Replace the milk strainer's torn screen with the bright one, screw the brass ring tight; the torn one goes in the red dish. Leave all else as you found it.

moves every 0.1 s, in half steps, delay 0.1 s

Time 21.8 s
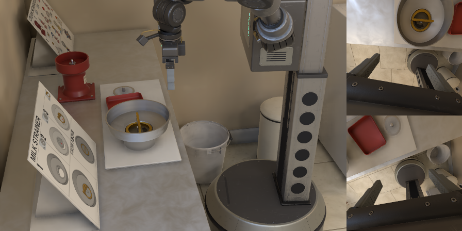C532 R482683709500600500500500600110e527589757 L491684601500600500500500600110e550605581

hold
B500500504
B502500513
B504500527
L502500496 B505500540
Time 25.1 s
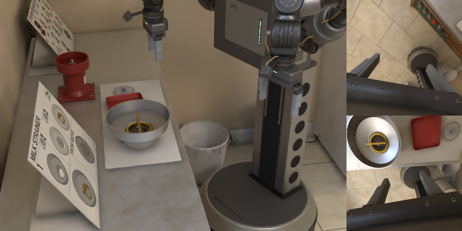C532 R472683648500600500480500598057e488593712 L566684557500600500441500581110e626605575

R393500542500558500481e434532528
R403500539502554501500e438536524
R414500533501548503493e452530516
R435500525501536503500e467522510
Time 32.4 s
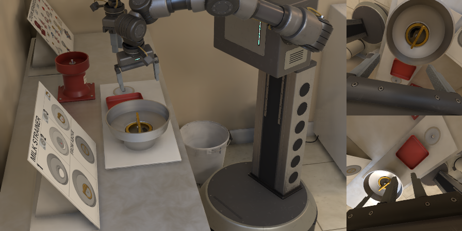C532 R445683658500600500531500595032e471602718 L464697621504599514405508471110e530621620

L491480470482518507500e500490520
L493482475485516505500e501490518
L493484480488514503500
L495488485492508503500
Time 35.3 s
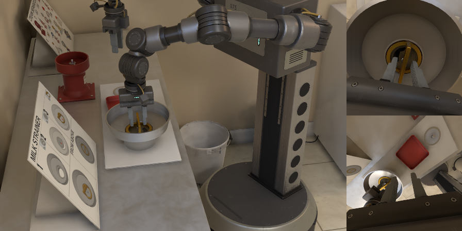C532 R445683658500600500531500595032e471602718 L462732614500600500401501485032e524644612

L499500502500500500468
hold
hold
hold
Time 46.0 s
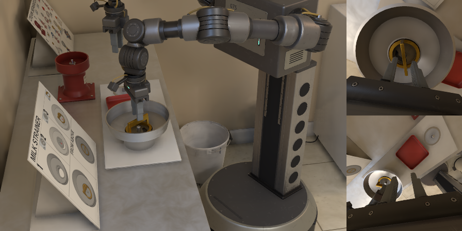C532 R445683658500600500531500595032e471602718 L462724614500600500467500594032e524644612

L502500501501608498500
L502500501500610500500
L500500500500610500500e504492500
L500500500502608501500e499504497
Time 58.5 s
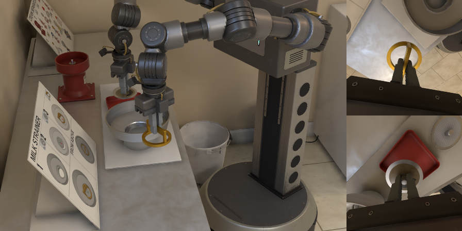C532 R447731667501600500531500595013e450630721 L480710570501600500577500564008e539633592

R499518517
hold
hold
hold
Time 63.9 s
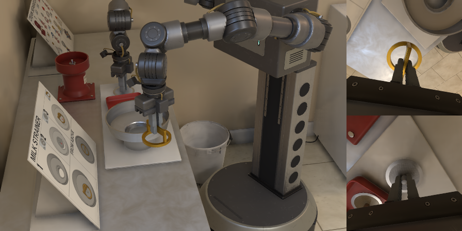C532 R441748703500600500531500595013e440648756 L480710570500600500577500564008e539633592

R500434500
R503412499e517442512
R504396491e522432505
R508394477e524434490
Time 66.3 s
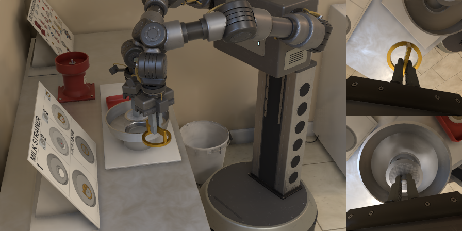C532 R462721614500600500531500595013e483641674 L480710570500600500577500564008e539633592

R500518500
R501538503
R501554503
R499558502
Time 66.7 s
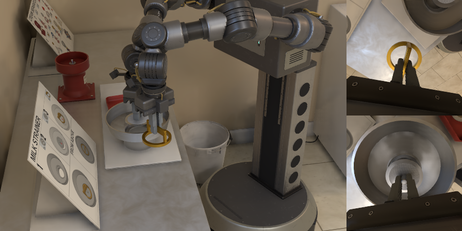C532 R463727614500600500531500595013e482643674 L480710570500600500577500564008e539633592

R500548500
R500532500500500500500
R502520501
R501516503
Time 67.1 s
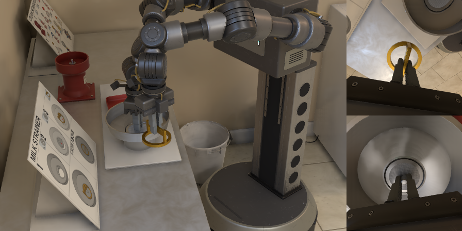C532 R463737614500600500531500595013e480650673 L480710570500600500577500564008e539633592

R499510502
hold
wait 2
R502502501500500500519
hold
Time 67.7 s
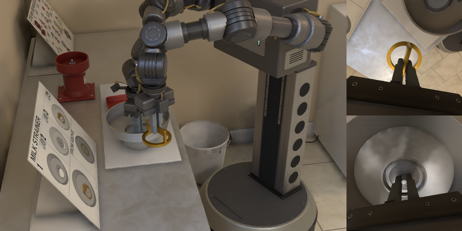C532 R462738614500600500531500595013e480651673 L480710570500600500577500564008e539633592

hold
hold
R500498500
hold
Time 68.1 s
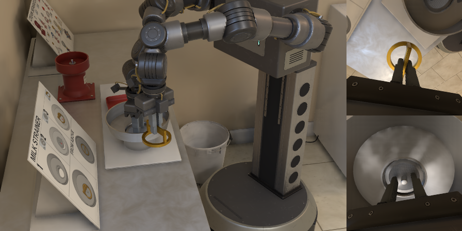C532 R462738614500600500531500595032e480651673 L480711570501600500577499564008e539633592

hold
hold
R500482500
R499460502 L499496502
R499430506 L496496514
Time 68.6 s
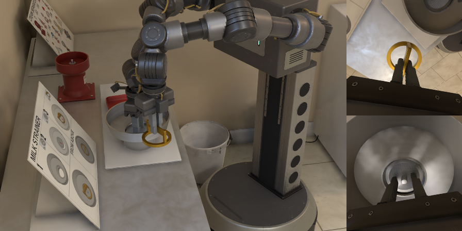C532 R462736614500600500531500595032e480649673 L480710570501600500577499564008e539633592

R497410518 L491496531
R490412550 L482496553
R482428584 L473498573
R473454610 L464498591
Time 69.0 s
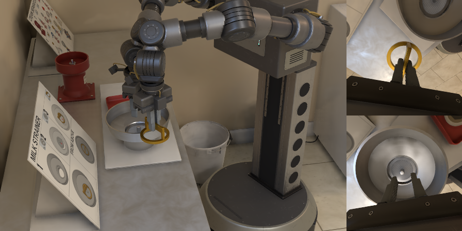C532 R461718621499600500531500595032e473633684 L477710577500600500577500564008e537633595

R470476622 L459498602e475494548
R469488624 L460500605
R472492623 L463504602
R476492614 L467516588
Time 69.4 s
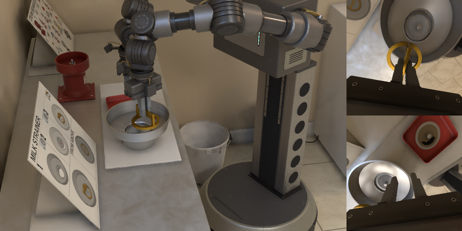C532 R455713643499600500531501595032e461627703 L469711596501600500577500564008e531632604

R476494603 L473528573
R482496579 L481528550
R490498550 L487520529
R497498523 L496510514
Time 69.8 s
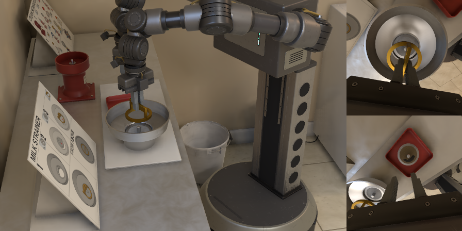C532 R450712664500600499531501595032e452625724 L463716612501600500577500564008e525637614

hold
hold
R500500500
hold
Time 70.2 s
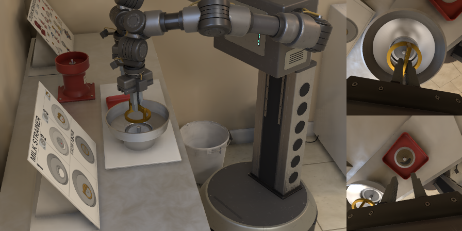C532 R449712667500600500531500595032e451624727 L463717614500600500577500564008e525638614

L500496500499500502500
L500504500
L501520498
L500538500
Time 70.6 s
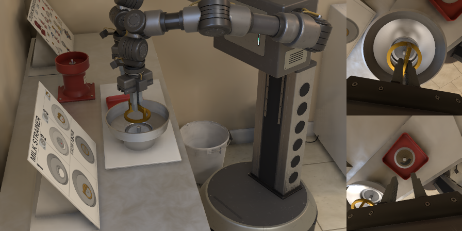C532 R449712667500600500531500595032e451624727 L462718614500600500577500564008e525638614

L498550499
L497546501
L500532500
L502520501
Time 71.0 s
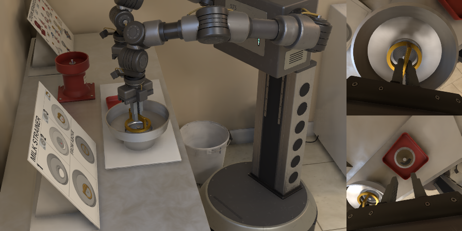C532 R449712667500600500531500595032e451624727 L462728614500600500577500564008e524645612

L502516501
L500512500
hold
hold
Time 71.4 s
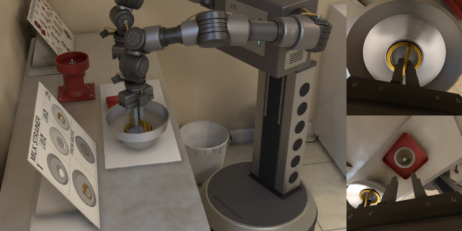C532 R449712667500600500531500595032e451624726 L462731614499600500577500564008e523647612

hold
L500506500498504499500
L500506500498522499500
L500506500500544500500
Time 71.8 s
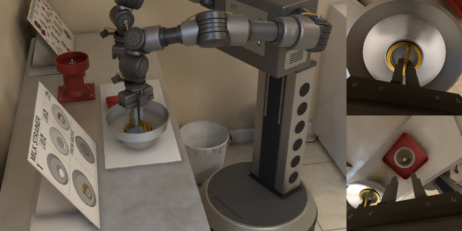C532 R450712667500600500531500595032e451624726 L462731614500600500579500562008e523647612

L500506500498568499500
L500506500498588499500
L500506500498604499500e501494503
L500506500498610499500
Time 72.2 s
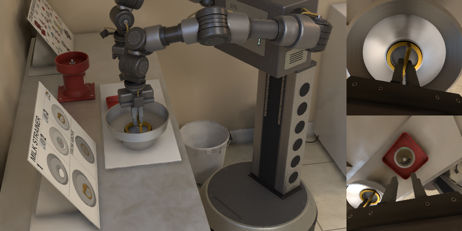C532 R450712667500600500531500595032e451624726 L462731614500600500598500521008e524644613

L500506500497616501500e502500496
L500506500497616501500e500506496
L500506500498616499500e501504498
L500506500497614501500e501500498
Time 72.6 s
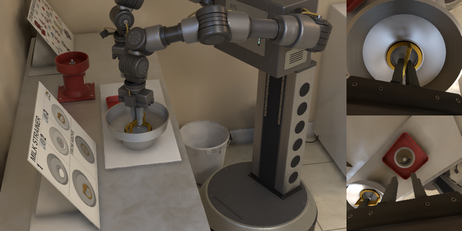C532 R449712667500600500531500595032e451624726 L462731614500600500581500442008e524644612

L500506500499616502500e498502499
L500506500499616502500e500502496
L500506500499614502500e499502497
L500506500500612500500e501502498
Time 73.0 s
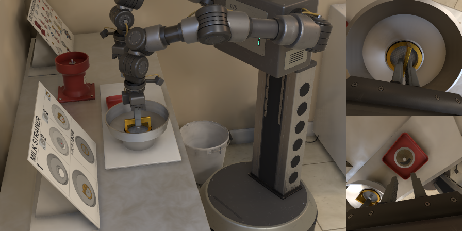C532 R449712667500600500531500595032e451624726 L462731614500600500510500400008e524644613

L500506500500602500500e501502498
L500506500500588500500e501502498
L500502500500570500500
L500502500499548502524e502496496
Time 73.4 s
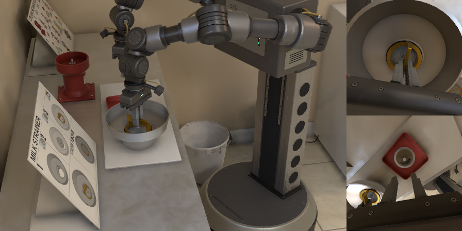C532 R449712667500600500531500595032e451624727 L462731614500600500439500420008e524644613

L500502500500526500500
hold
hold
L500496500499498502500
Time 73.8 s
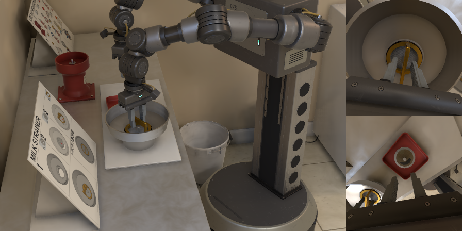C532 R449712667500600500531500595032e451624727 L462732614500600500423500436032e524643613

L502480501499486502500
L502466501500470500500
L499462502500450500500
L499466502500430500500
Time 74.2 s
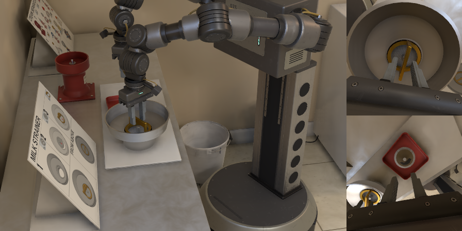C532 R449712667500600500531500595032e451624726 L462728614499600500430499428032e525641612

L500480500500412500500
L501494498500398500500
L502502501502394501500e496510498
L502502501502394501500e501496498
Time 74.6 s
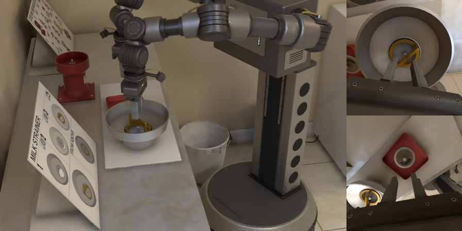C532 R449712667500600500531500595032e451624726 L462723614499600499487499401032e524643613

L500498500500394500500
L500498500500392500500e498500504
L500502500500392500500e503498499
L500500500500392500500e503498499
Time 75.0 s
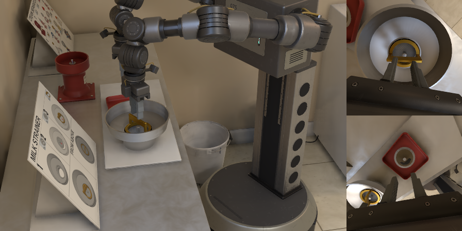C532 R449712667500600500531500595032e451624726 L462723614499600499569500428032e524642613

L502500501502394501500e501498498
L502500501502392501500e498502499
L500500500500392500500e499502502
L500502500500396500500e499502502
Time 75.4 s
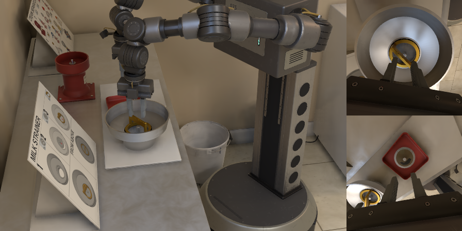C532 R449712667500600500531500595032e451624726 L462723614499600500599501489032e524643612

L500516500500414500500e499510497
L500530500500432500500e498520495
L500536500500452500500
L500532500500470500468
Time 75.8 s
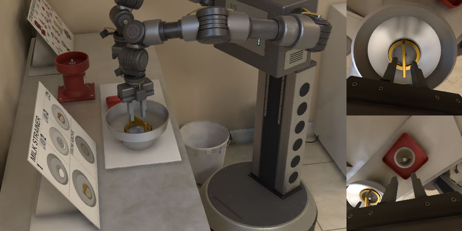C532 R449712667500600500531500595032e451624726 L462727614499600499585501552032e524645612

L500518500500486500500
hold
hold
hold
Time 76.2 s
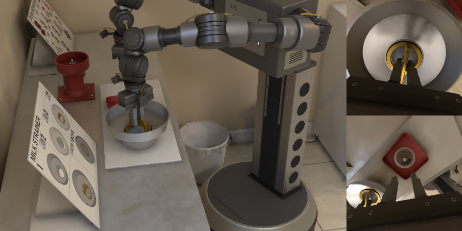C532 R449712667500600500531500595032e451624727 L462731614500600499577501564008e523648612

hold
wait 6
L503502499
L503506499500504500500
L502506501500520500500
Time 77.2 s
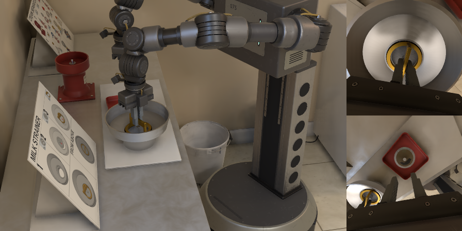C532 R449712667500600500531500595032e451624727 L462731614500600500577500564008e523648612

L500506500500542500500
L500508500500568500500
R500500500 L500508500500588500500
L500508500500602500500
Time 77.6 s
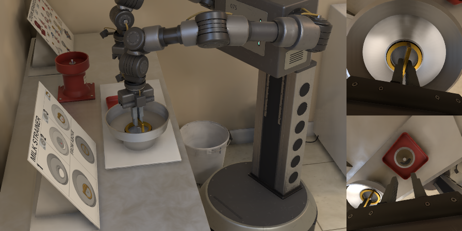C532 R450712667500600500531500595032e451624726 L462731614500600500593500538008e523647612

L501508498500610500500
L501508498500612500500e503492499
L501506498498612499500e502504494
L500506500498614499500e502506494
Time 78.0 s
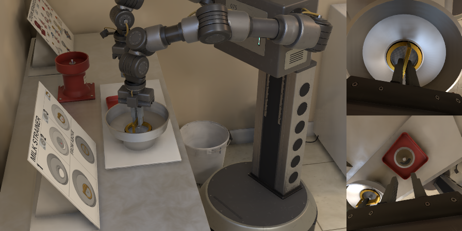C532 R450712667500600500531500595032e451624727 L462731614500600500592500461008e524643613

L500506500499614502500e499504497
L500506500499614502500e500504496
L500506500499616502500
L500506500499614502500e498500499
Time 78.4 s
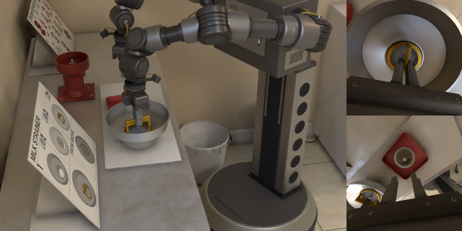C532 R449712667500600500531500595032e451624727 L462731614500600500523500403008e524643612

L500506500499612502500e497510497
L500506500499612502500e496508498
L500506500500614500500e500500500
L500506500500616500500e500500500
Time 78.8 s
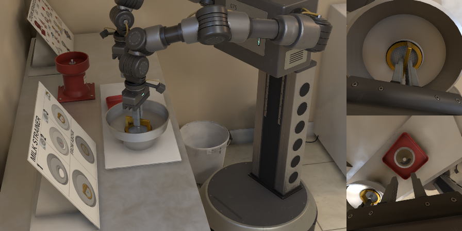C532 R449712667500600500531500595032e451624727 L462731614500600500452500412008e524644612

L500506500500614500500e501502498
L500506500500612500500e500500500
L499506502500610500500
L500506500497602501500
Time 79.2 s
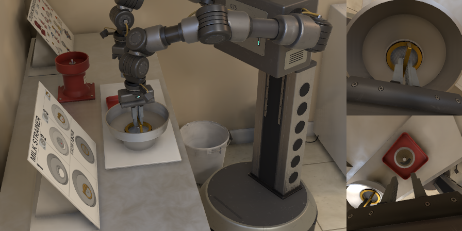C532 R449712667500600500531500595032e451624727 L462731614500600500401500488008e524642613

L500506500497588501500
L500504500498568499500
L500500500498548499524
L500500500499526502500
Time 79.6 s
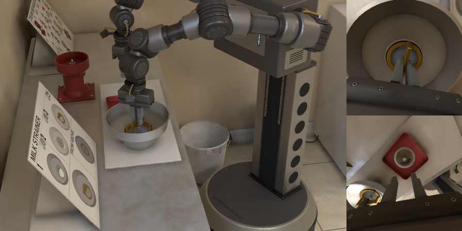C532 R449712667500600500531500595032e451624727 L462732614500600500411500545008e524639615

hold
hold
L502500501498500499500
hold
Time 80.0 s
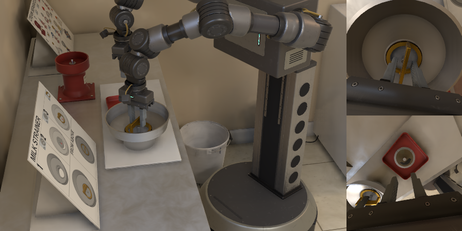C532 R449712667500600500531500595032e451624727 L462732614499600500414499551032e525638614

L500496500500498500500
L500482500500486500500
L500466500500470500500
L500462500500450500500
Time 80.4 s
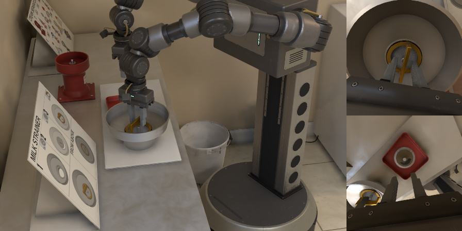C532 R449712667500600500531500595032e451624727 L462730614499600499412500547032e525637615

L500466500500428500500
L500482500502410501500
L500494500502398501500e494526489
L500500500500394500500
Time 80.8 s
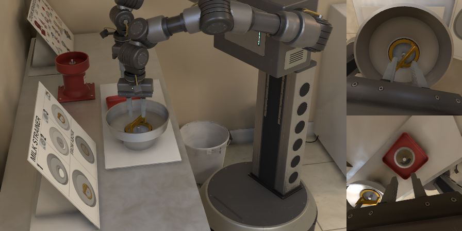C532 R449712667500600500531500595032e451624727 L462723614499600500401499488032e525638613

L502502501500392500500
L502502501500392500500
L502500501502390501500e499506497
L500500500502392501500
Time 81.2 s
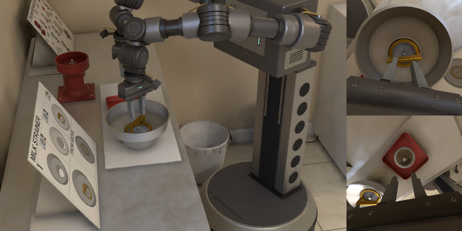C532 R449712667500600500531500595032e451624727 L462724614499600500440499420032e524642612

L501498498500390500500e499500502
L500500500500392500500e498498504
L499500502500394500500e501496503
L502500501500390500500e499500502
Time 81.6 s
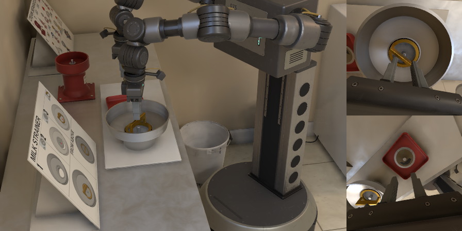C532 R449712667500600500531500595032e451624727 L462723614499600500506500400032e524643612

L502498501500390500500e500500500
L500500500502390501500e501498498
L500500500502390501500
L500500500500390500500e500504500
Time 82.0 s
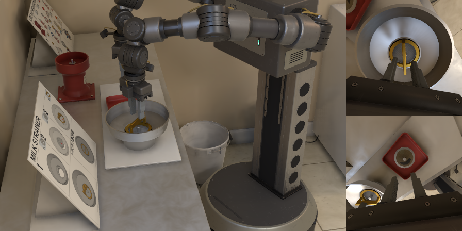C532 R449712667500600500531500595032e451624727 L462723614499600500577500437032e524642612

L500500500500392500500e501496503
L500500500500392500500e502496501
L502500501500392500500e500498500
L502500501500390500500e500498500
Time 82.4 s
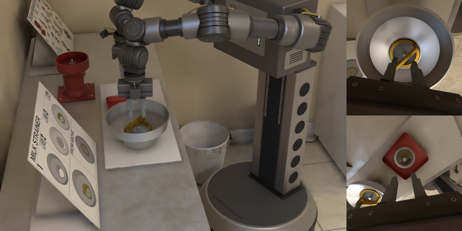C532 R449712667500600500531500595032e451624727 L462723614499600500597501523032e524642612

L500500500500390500500e503500499
L500500500502390501500e500500500
L500498500502390501500e501502498
L501498498500392500500e500502500
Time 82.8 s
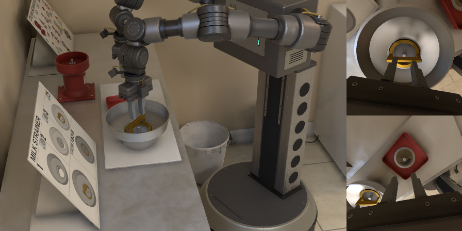C532 R449712667500600500531500595032e451624727 L462724614499600500550501586032e524643612

L501500498500390500500e499500502
L500500500500390500500e499502502
L500502500502394501500
L500516500502410501500
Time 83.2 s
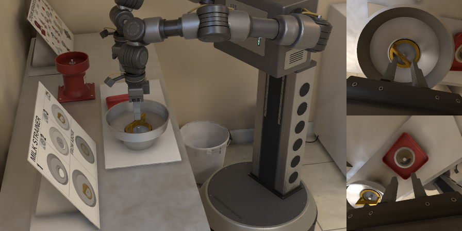C532 R449712667500600500531500595032e451624727 L462723614500600499481501598032e524643613

L502532501500432500500e496528494
L500536500500454500500
L500532500500470500468
L500518500500486500500
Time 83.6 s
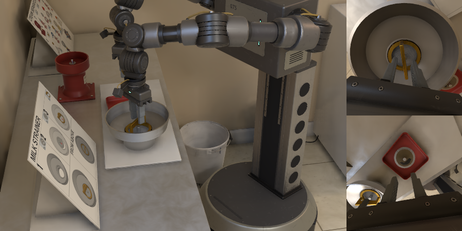C532 R449712667500600500531500595032e451624727 L462730614500600500432500573032e523650611

L502508501500496500500
hold
hold
hold
